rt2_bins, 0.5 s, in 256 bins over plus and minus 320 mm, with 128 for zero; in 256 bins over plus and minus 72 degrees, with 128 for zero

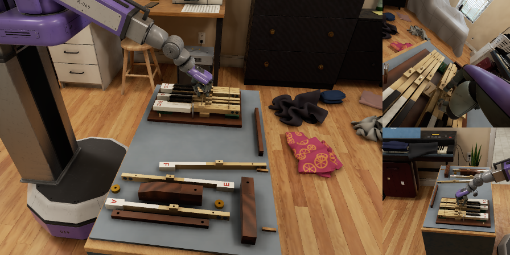R 629 -3 77, 1 3 -100, 100 0 1, 2, tips 15 31 121, 15 64 122, 7 32 70, -8 28 64, -17 31 57. Base. Camera 697 -987 663, -9 79 -61, 99 12 0

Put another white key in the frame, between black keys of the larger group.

0 128 128 127 128 128 128 255 128 124 130 127 132 130 128 128 128 128 128 128 128 128 128 128 128 128
